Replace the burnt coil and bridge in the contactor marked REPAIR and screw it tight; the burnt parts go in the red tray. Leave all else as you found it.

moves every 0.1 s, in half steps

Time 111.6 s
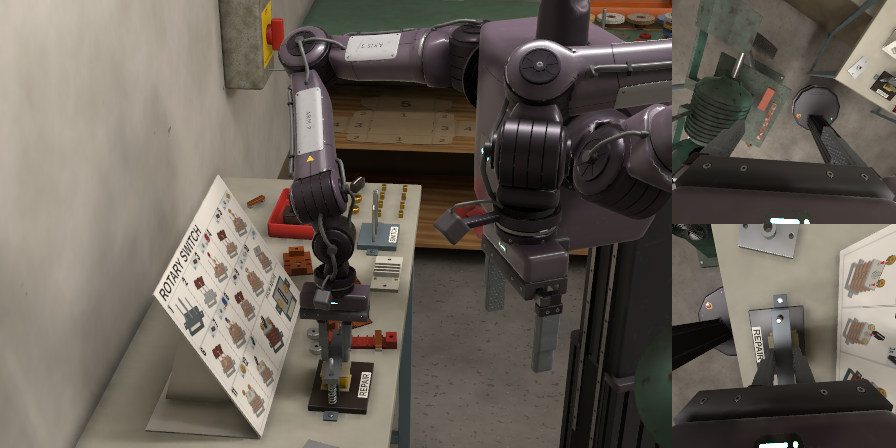C528 R498752600499600491401500512024e489644669 L549659480500600500472500596110e625583492

R501508502
R501508502
R501508502
hold
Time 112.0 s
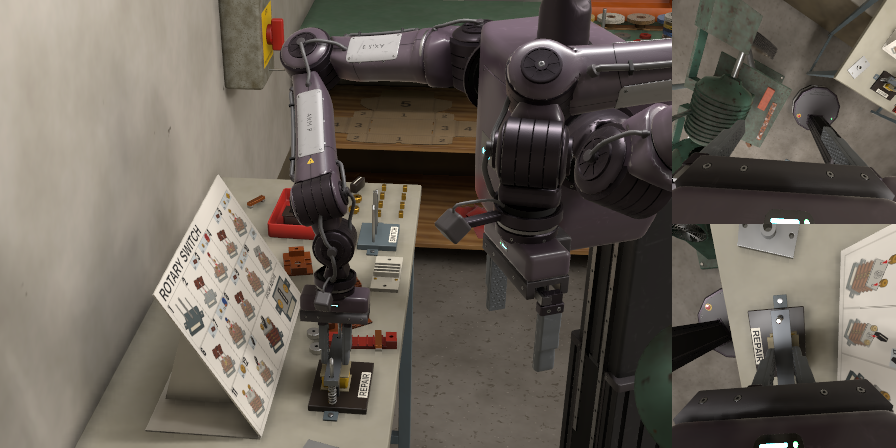C528 R498754600499599489401500512024e490645670 L550659480500600500472500596110e625583492

hold
R502504504
hold
R502504504506500499500
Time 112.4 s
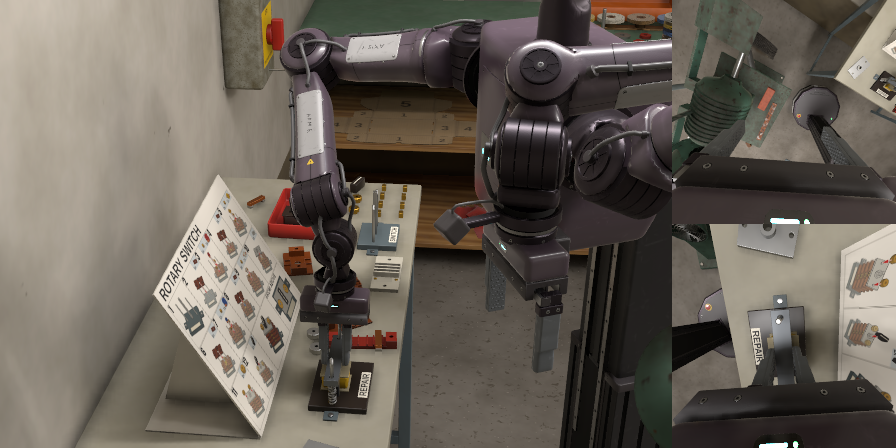C528 R498754599499599489401500512024e490645670 L550659480500600500472500596110e625583492

R502502504509500500500
hold
hold
hold
R501498502500500500500
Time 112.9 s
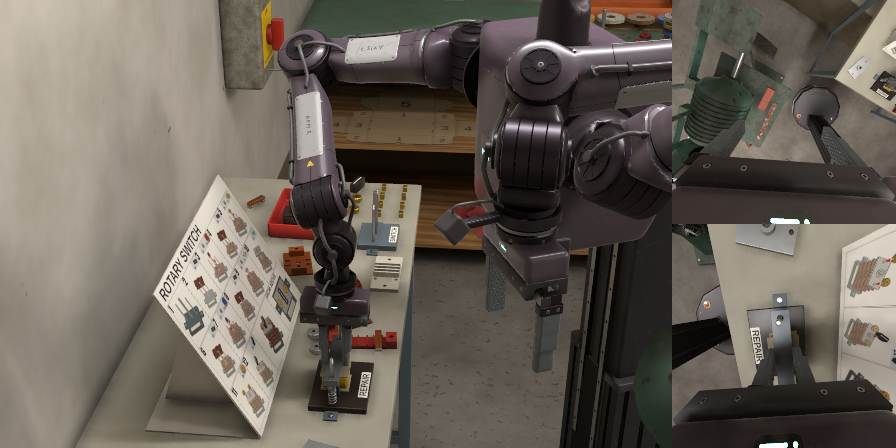C528 R498754600499600492401500512024e489645667 L550659480500600500472500596110e625583492

hold
hold
hold
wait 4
R501498502500500500520
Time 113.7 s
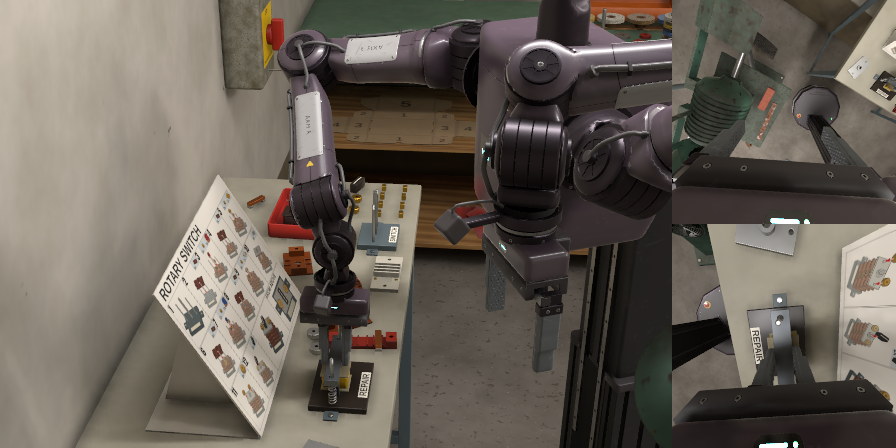C528 R498754600499600492401500512024e489645668 L550659480500600500472500596110e625583492

hold
hold
hold
R504500503
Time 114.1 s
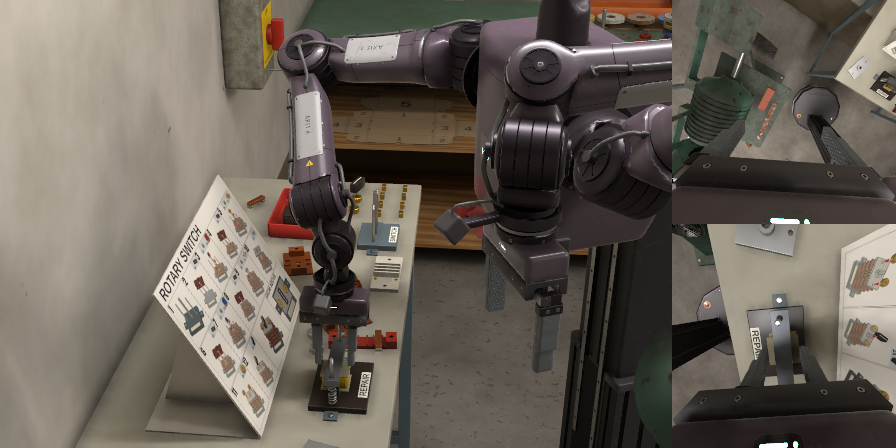C528 R497754599499600492401500512044e489645668 L549659480500600500472500596110e625583492

R504490503503500501500
R502476504504500500500
R505456513508512498500
R512436530510532497500
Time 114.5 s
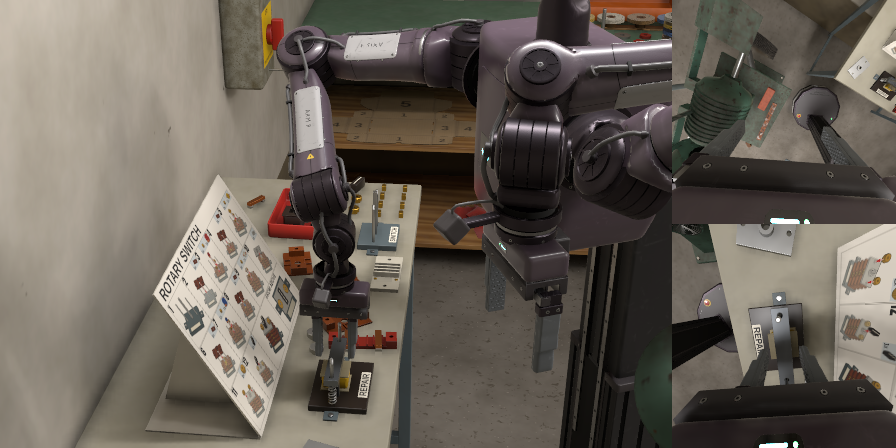C528 R498748601499600496401500516044e488642667 L549659480500600500472500596110e625583492

R520442550508562498500
R527464572504590498500
R532492585502606499500e542500579
R534516589500612500500
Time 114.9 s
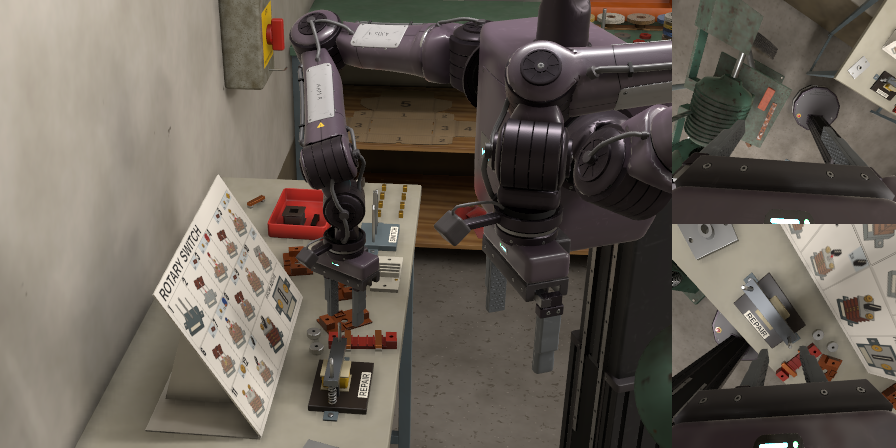C528 R503740615500600500429500570044e495640681 L550659480500600500472500596110e625583492

R533540582499610498500
R531562579499606498500
R523566560500580500500
R512556532501542502500
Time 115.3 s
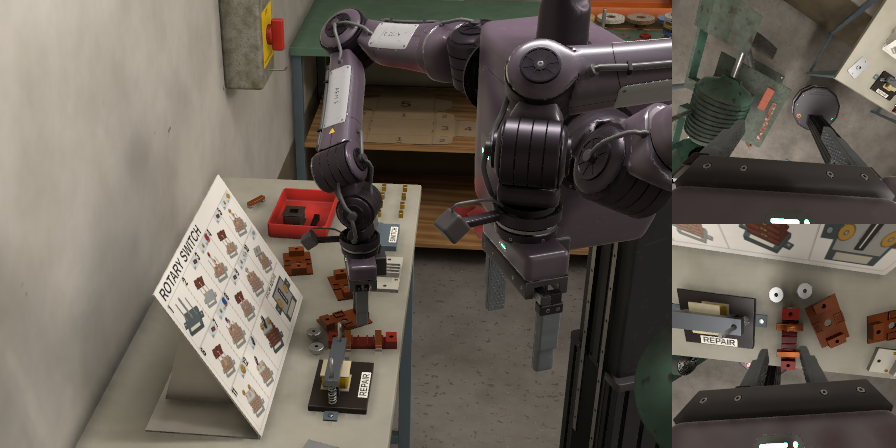C528 R509752631500600499496501600044e508645696 L550659480500600500472500596110e625583492

R506536511500516500500
R504516503
hold
hold
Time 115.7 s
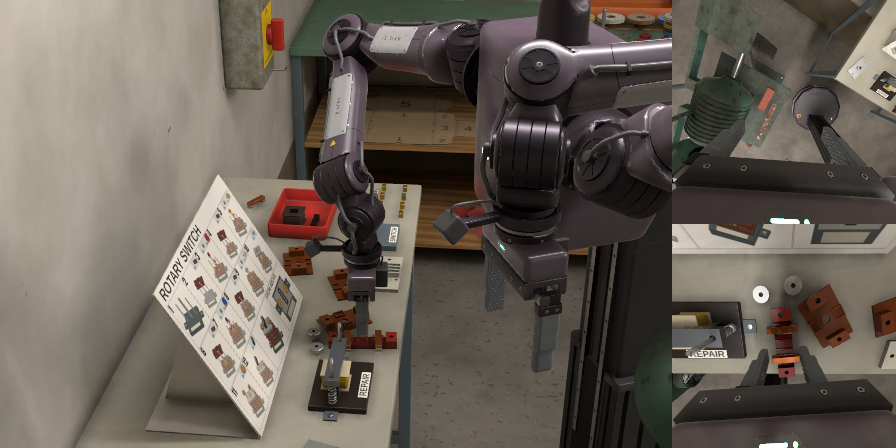C528 R509757632500600500504500600044e508647696 L549659480500600500472500596110e625583492

hold
hold
R500500500
hold
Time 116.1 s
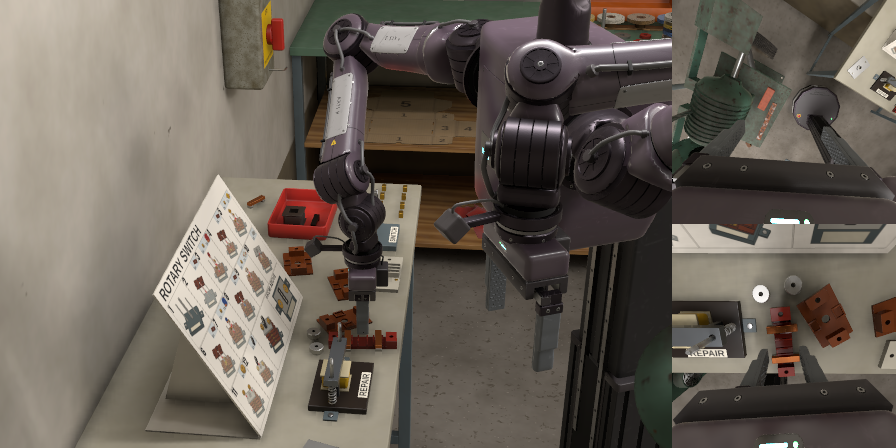C528 R510757632500600499503501600044e508647696 L550659480500600500472500596110e625583492

R502504499
R503520501e489504488
R502536504
R502544504
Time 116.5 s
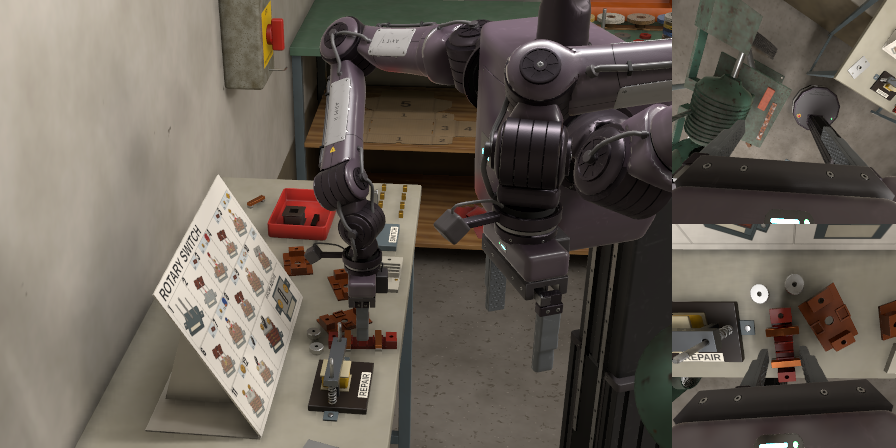C528 R509761632500600500503500600044e507648694 L550659480500600500472500596110e625583492

R504540503
R501522502501500502500
R500506500
hold
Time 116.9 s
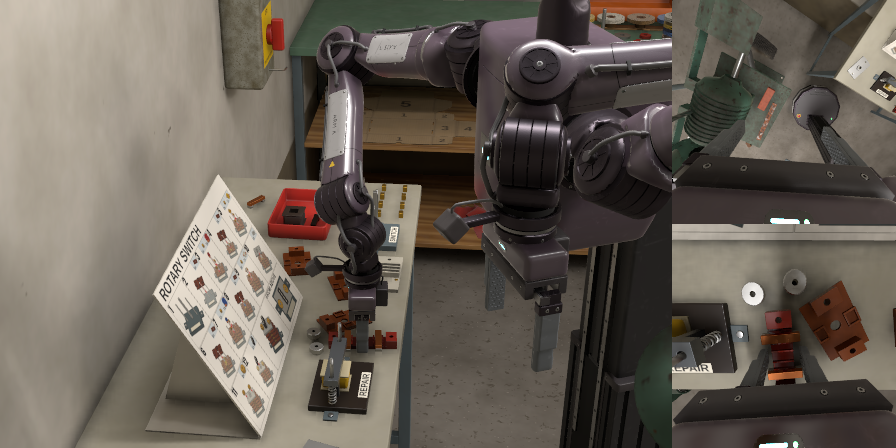C528 R509767633500600500503500600044e505651692 L549659480500600500472500596110e625583492

hold
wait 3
R502498499
hold
hold
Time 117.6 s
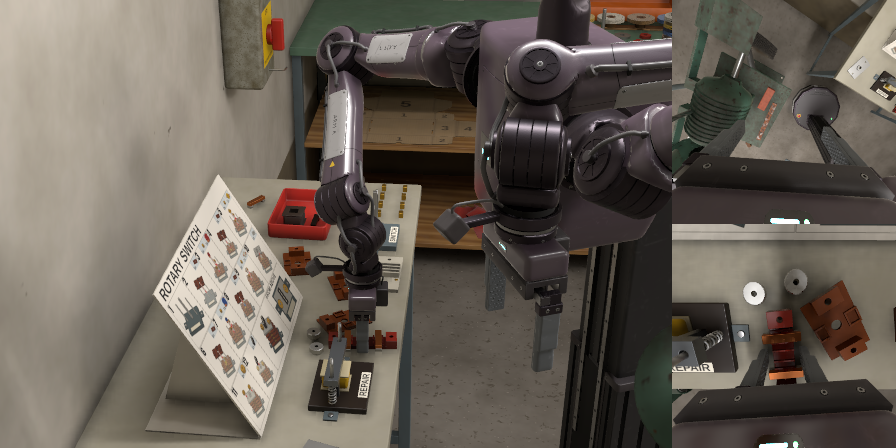C528 R509767632500600500503500600044e505651692 L549659480500600500472500596110e625583492

R501500502500500500480
hold
hold
hold
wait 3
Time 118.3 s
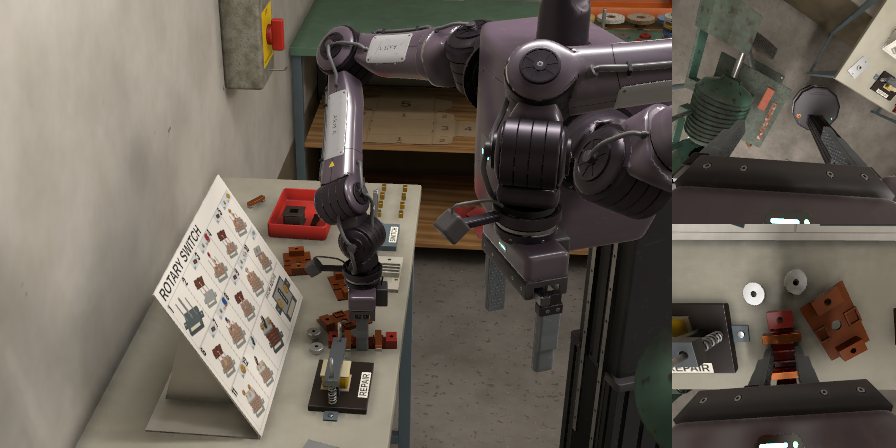C528 R509767632500600500503500600030e505651692 L549659480500600500472500596110e625583492

R503494501500500500492
R503486501
R499464498500496500500
R495438496500492500500
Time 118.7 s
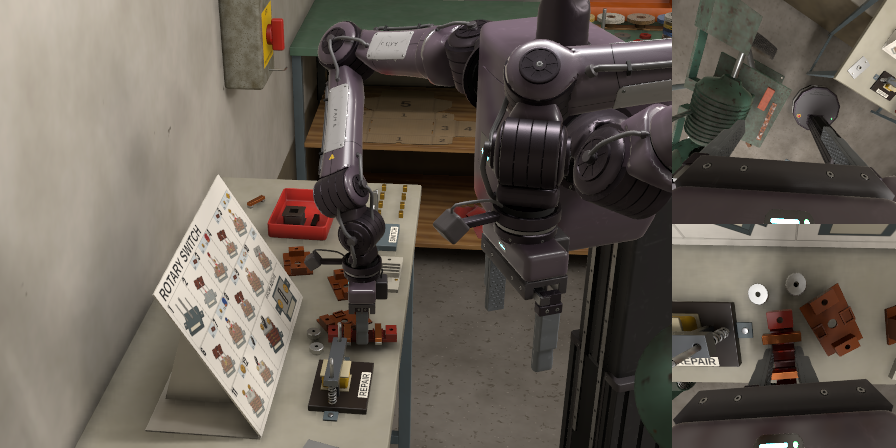C528 R509762632500600500501500600029e506649693 L549659480500600500472500596110e625583492

R485416490500482500500
R475406479500464500500
R469410462500442500500e473462476
R466422445500422500500e456464456
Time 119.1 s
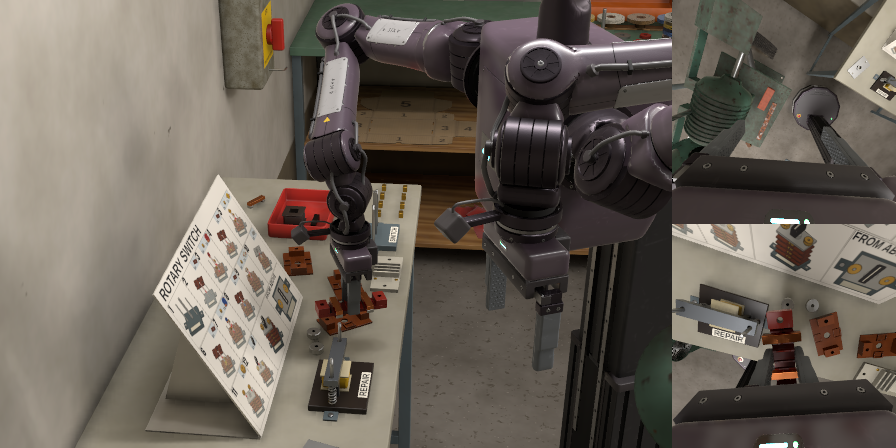C528 R503742626500600499467500595029e505641694 L550659480500600500472500596110e625583492

R470440432502412499500e445474439
R482458424502406499500e442480425
R490476422500404500500e448486419
R494492421498406501500e454488418
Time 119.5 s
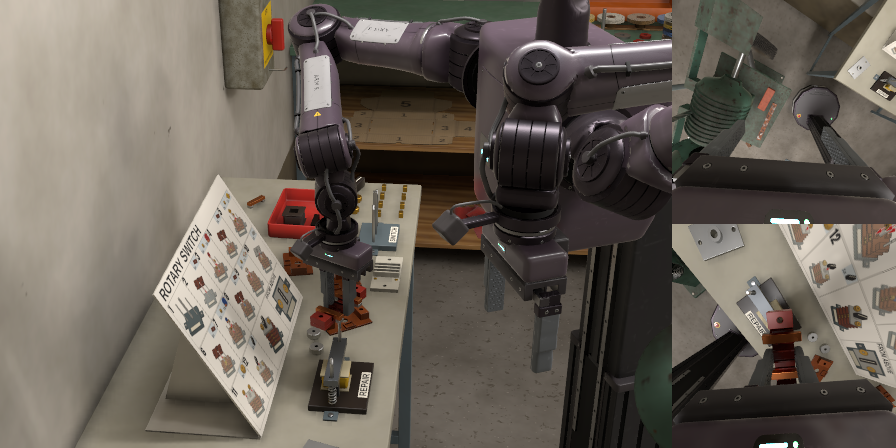C528 R499735609500600501413500550029e493637678 L549659480500600500472500596110e625583492

R494508433498420501500
R492524452498440501500
R495528473498464501500
R498522492
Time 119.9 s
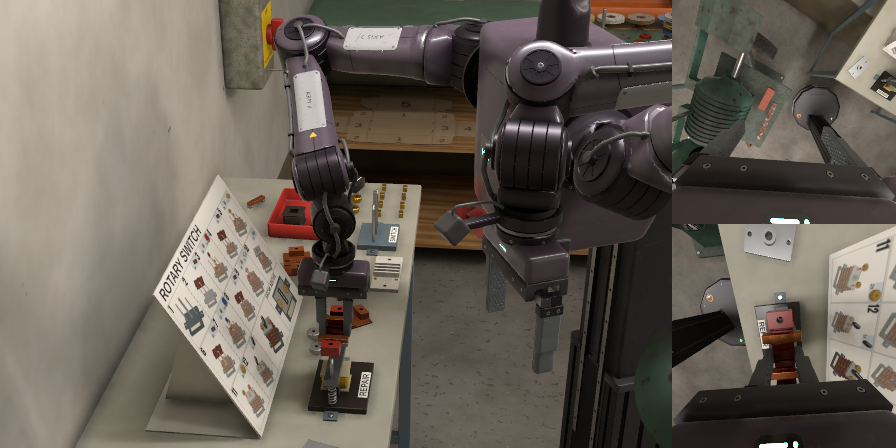C528 R498740599500600500401500513029e487638665 L549659479500600500472500596110e625583492

R502512504500498500500
R502504504
hold
hold
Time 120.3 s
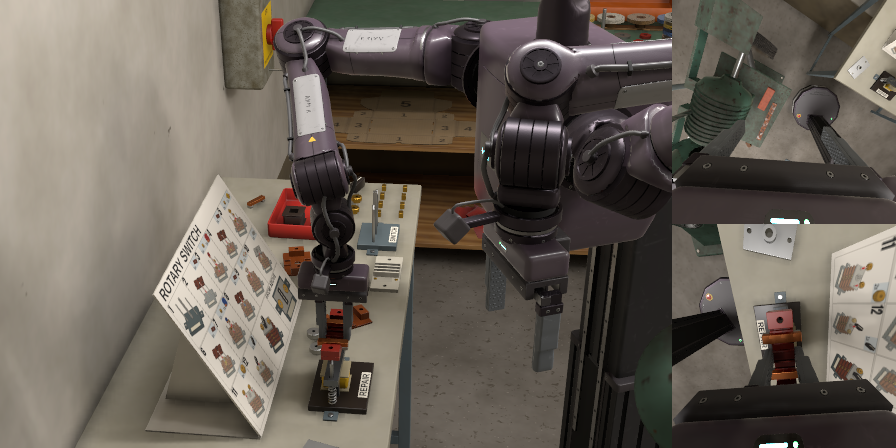C528 R498741600500600500401500513029e487639664 L550659480500600500472500596110e625583492

hold
hold
R502498504
hold
hold
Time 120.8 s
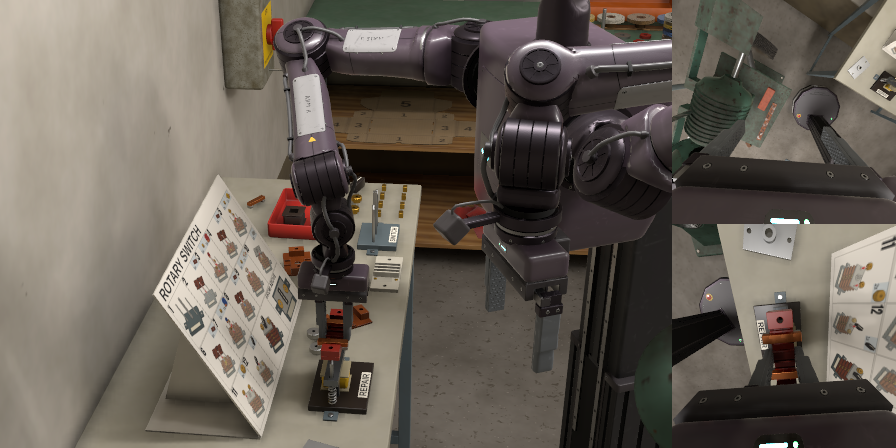C528 R498741600500600500401500513029e487639665 L549659480500600500472500596110e625583492

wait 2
R502500504
R502504504
R502508504
R503510501
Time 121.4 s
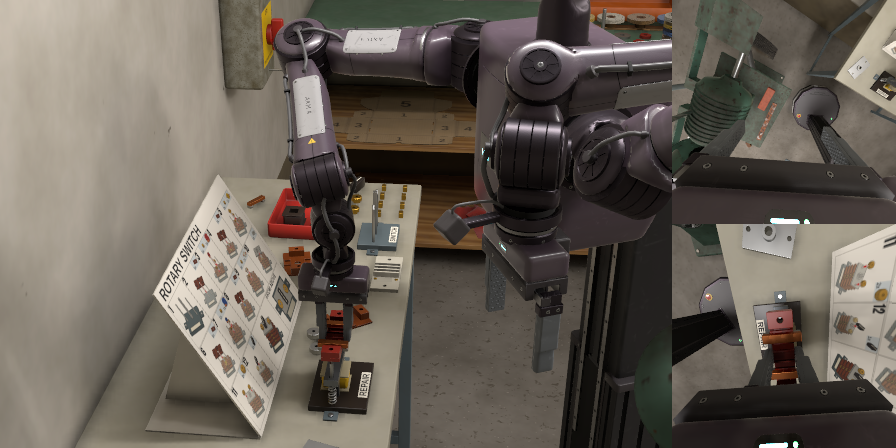C528 R498742600500600500401500513029e487639665 L549659480500600500472500596110e625583492

R503510501
R501506502
hold
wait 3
R502500504
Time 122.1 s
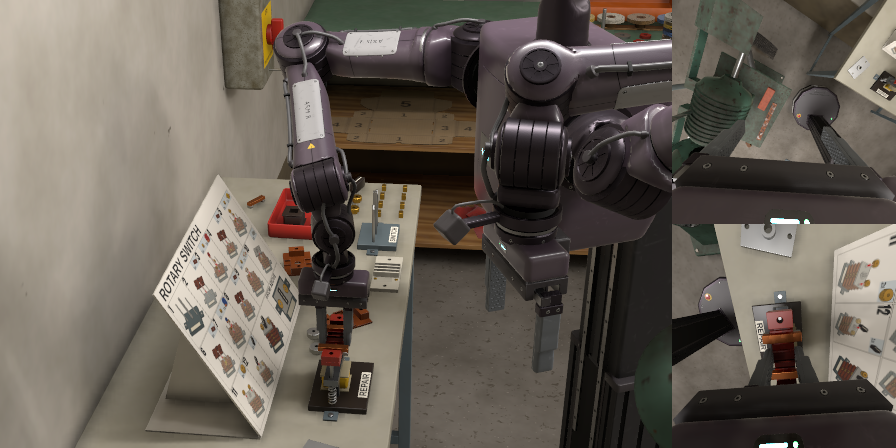C528 R498744600500600500401500513029e487640664 L550659480500600500472500596110e625583492

R502502504
R503502501
R503504501
R501508502
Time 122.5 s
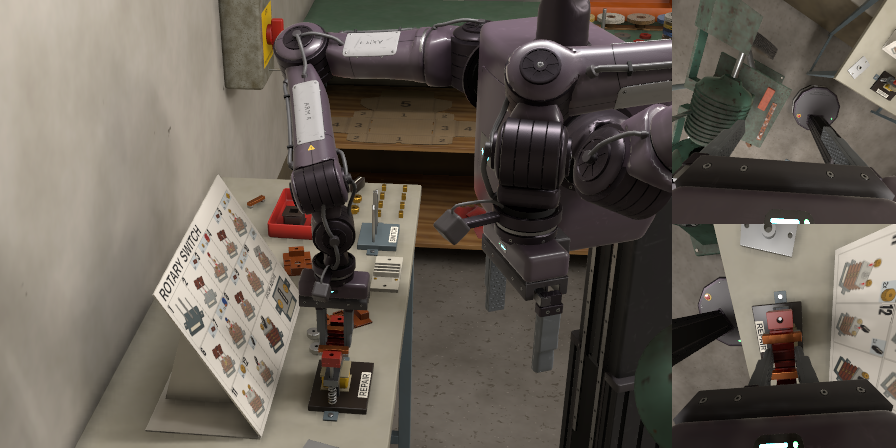C528 R498745600500600500401500513029e487641664 L549659480500600500472500596110e625583492

R501510502
R502510504
R502510504
R501508502
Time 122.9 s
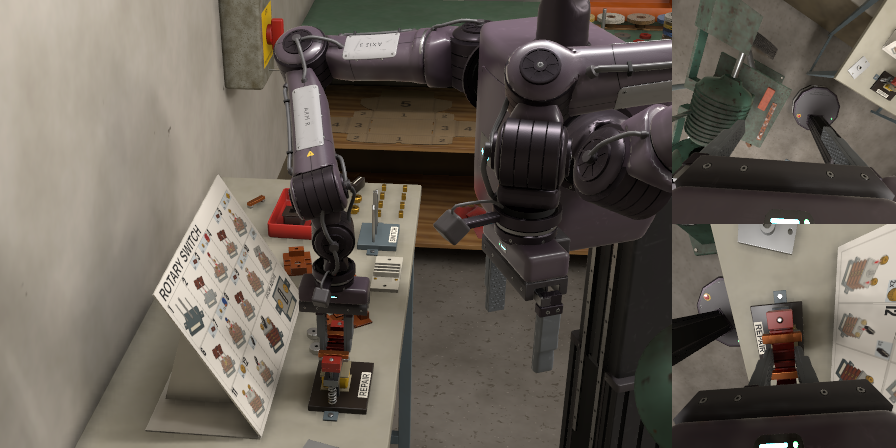C528 R498747600500600500401500513029e487642664 L549659480500600500472500596110e625583492

R501508502
R503510501
R503510501
R501508502
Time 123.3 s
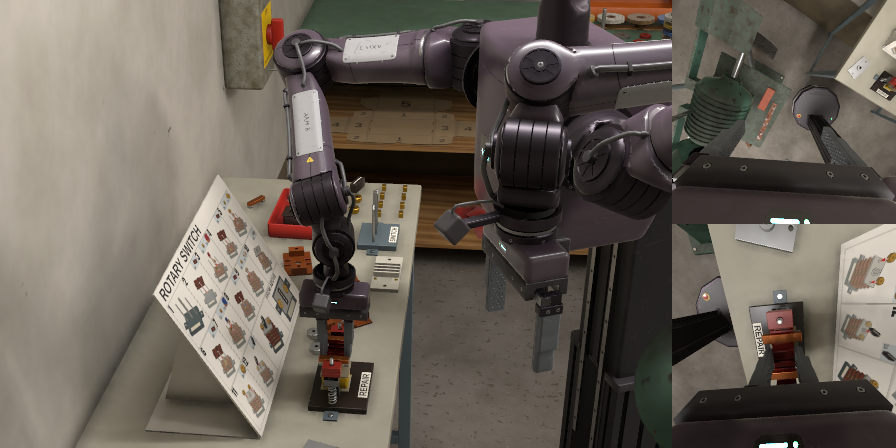C528 R498750600500600500401500513029e487644663 L549659480500600500472500596110e625583492

R501508502
hold
hold
hold
R502500504500498500535
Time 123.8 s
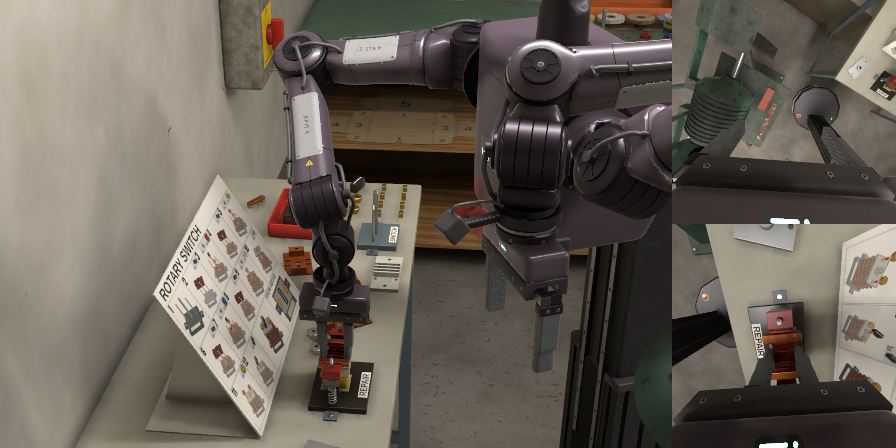C528 R498751600500600500401500513029e487644663 L550659480500600500472500596110e625583492

hold
R501500502500500500500
hold
hold
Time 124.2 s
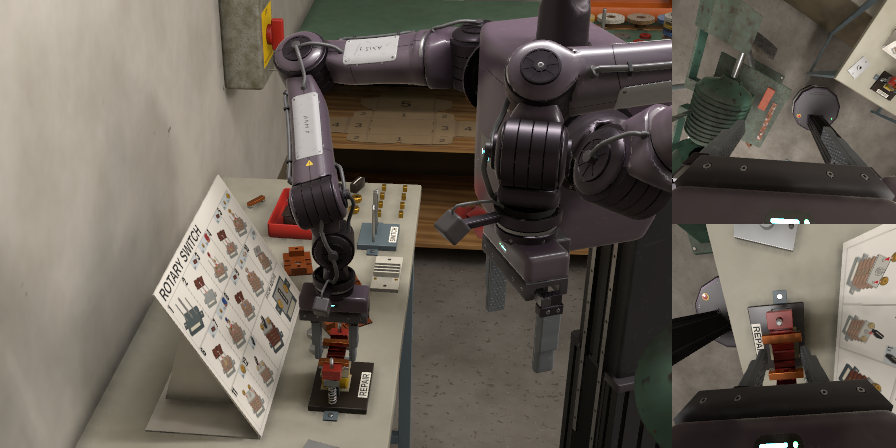C528 R498751600500600500401500512054e487644663 L550659480500600500472500596110e625583492

hold
R501494502
R504476503
R502458508500502500500
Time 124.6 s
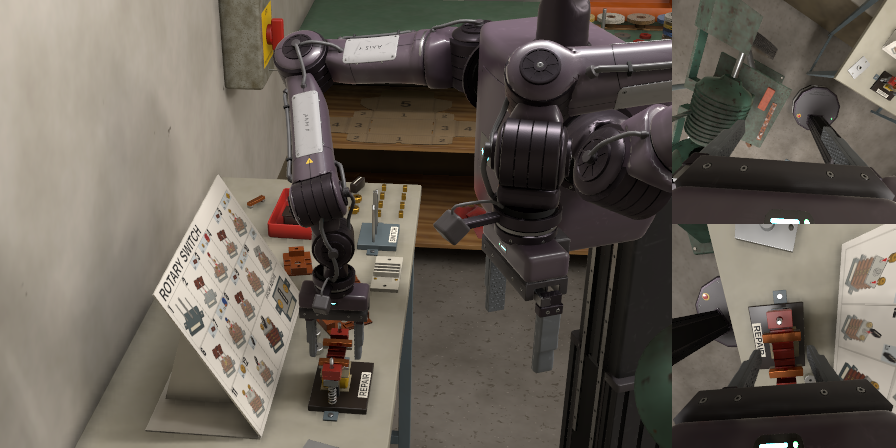C528 R498749600500600500401500512064e487643664 L549659480500600500472500596110e625583492

R498454526500512500500
R496460552500522500500
R495468584500534500500
R494478608500544500500e557478606
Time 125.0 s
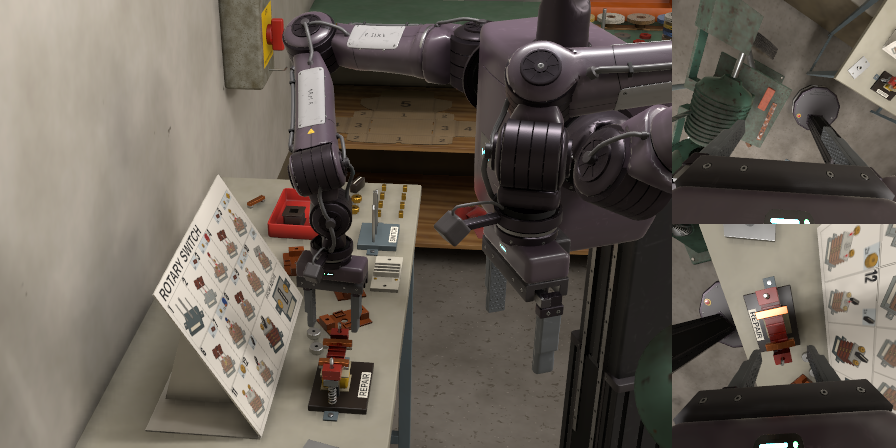C528 R497740610500600500404500528064e492638677 L550659479500600500472500596110e625583492

R495486618500548500500
R497492617500548500500
R497496617500548500500
R496498616500548500500
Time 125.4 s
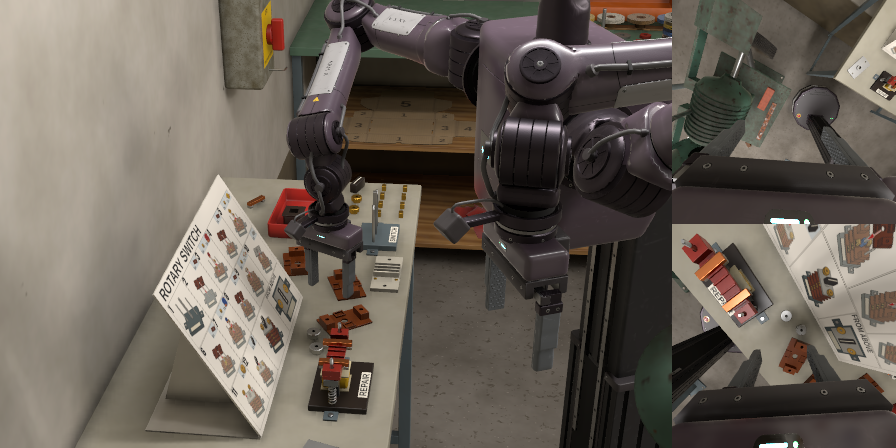C528 R495738636500600499421500561064e512636700 L550659480500600500472500596110e625583492

R496500616500548500500
R496502616502548499500
R493504615502548499500
R489504615501550502500e589506527
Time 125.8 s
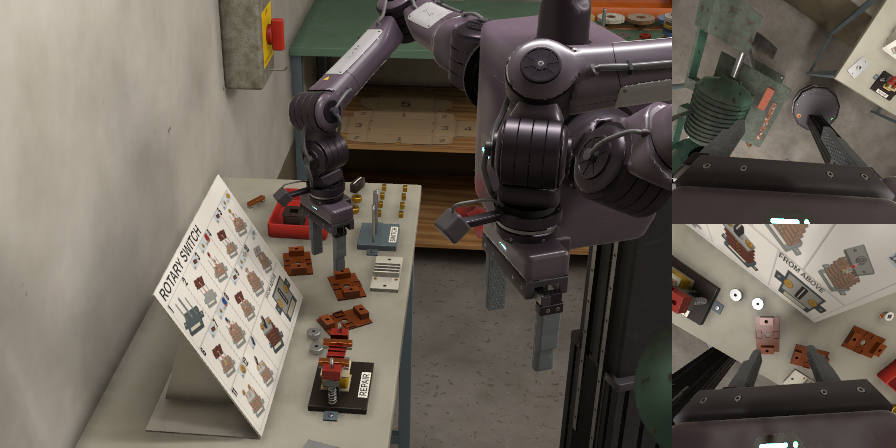C528 R494739661500600499448501586064e535637713 L550659480500600500472500596110e625583491

R483506616501550502500e573508518
R478508612500550500500e550508509
R472508608500550500500e527506504
R463510608502550499500e503500501
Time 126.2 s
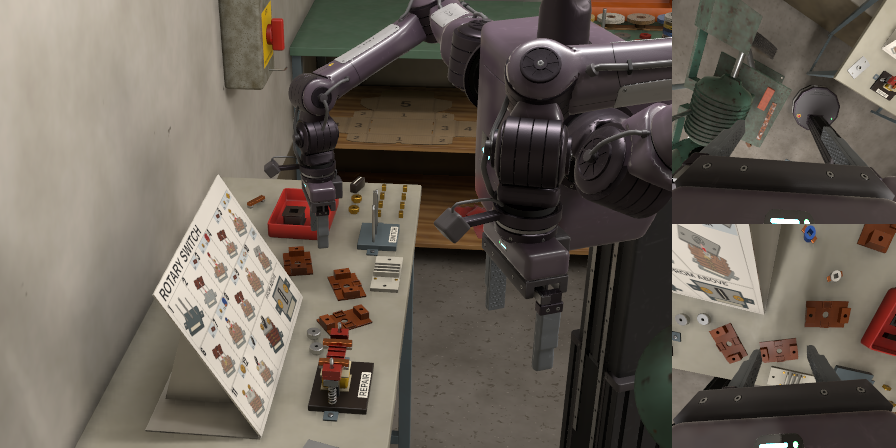C528 R488741686500600499485501599064e548639716 L550659480500600500472500596110e625583492

R454512604502550499500e482500496
R448514598500548500500
R439516594501548502500
R432516589503546501500
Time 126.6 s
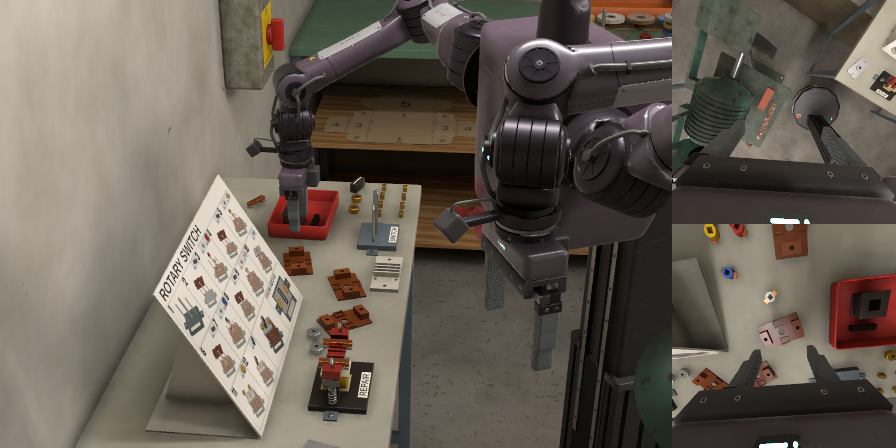C528 R476744709500600499522501597064e540638715 L549659480500600500472500596110e624583492

R425518581503544501500
R421522572503544501500
R422526562500538500500
R427526550500532500500
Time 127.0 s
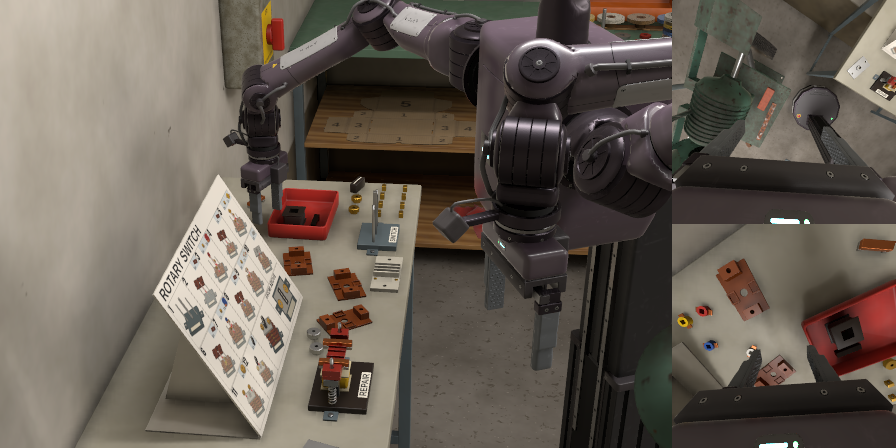C528 R459749725501600499552501585064e519639705 L549659480500600500472500596110e625583492

R444528535503522501500
R465528519503514501500
R486518508501508502500
hold
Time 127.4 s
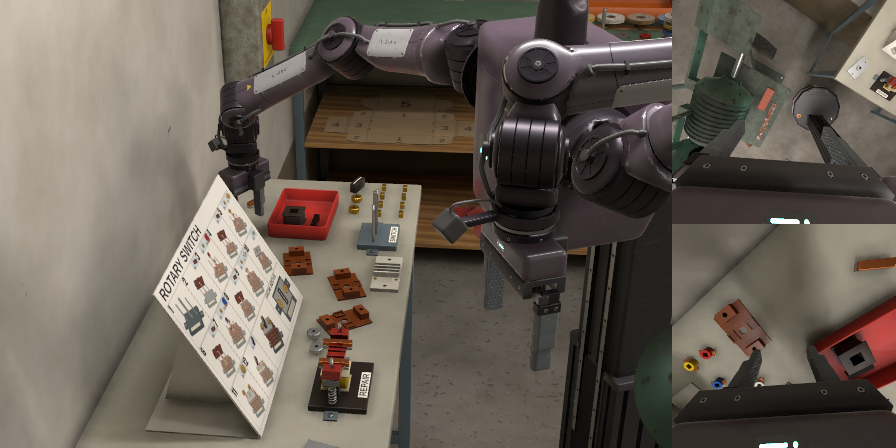C528 R449755730500600499562500578064e507648695 L549659480500600500472500596110e625583492

hold
hold
R502498499
hold
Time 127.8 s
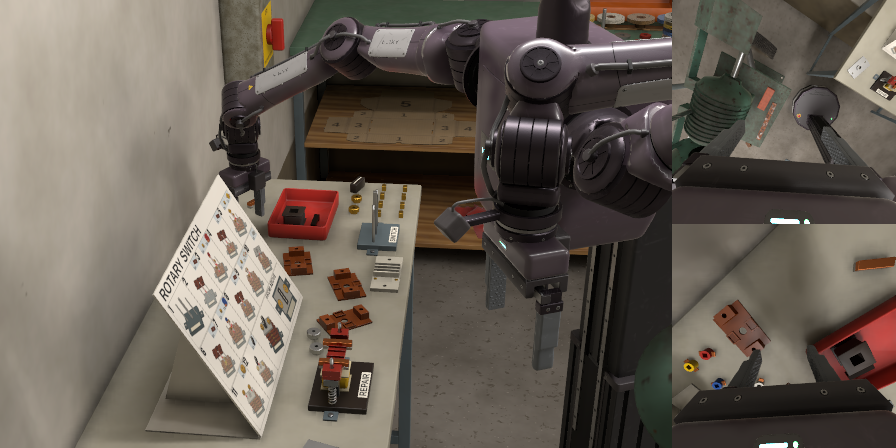C528 R450755730500600499563500578064e507648695 L550659480500600500472500596110e625583492

B499498500
B497491500
B493479500
B489467500
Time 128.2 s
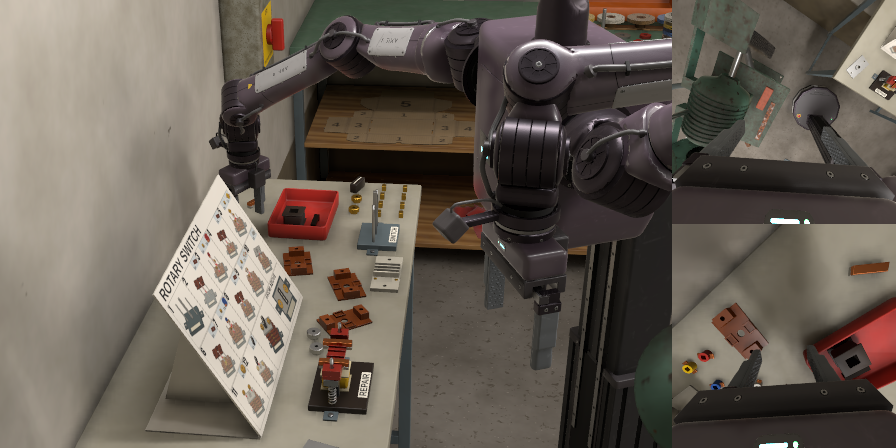C528 R450754733500600500563500578064e507648699 L550660482500600501472499596110e625583496

B486457500
B484452500
B483451500
B484453500
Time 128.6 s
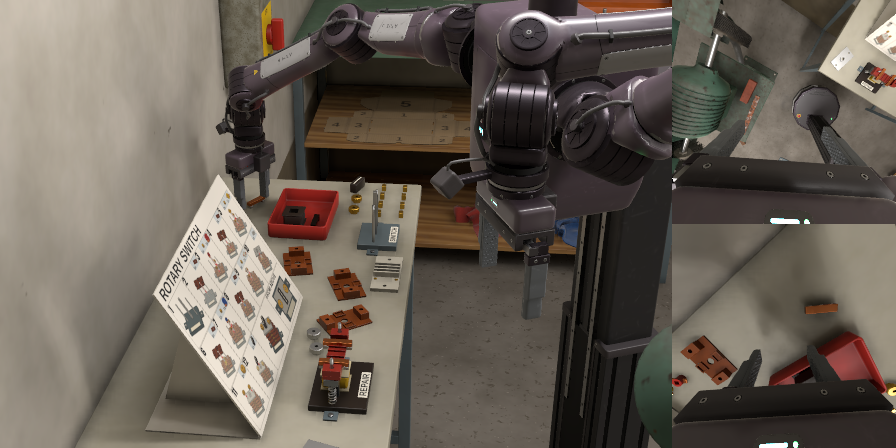C528 R451756757500600499563500578064e508648720 L551659507500600500472500596110e626583518

B486459500
B489467500
B493478500
B497490500
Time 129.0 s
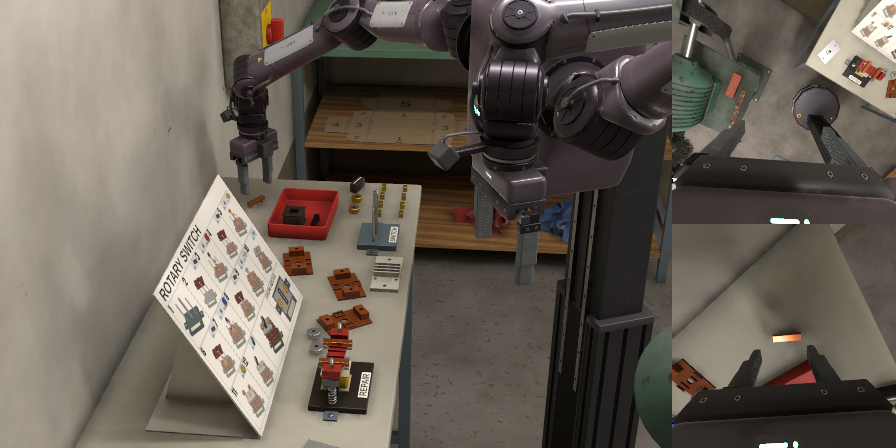C528 R451756773500600499563501578064e509647736 L551659523500600500472500596110e626583533

hold
hold
hold
hold
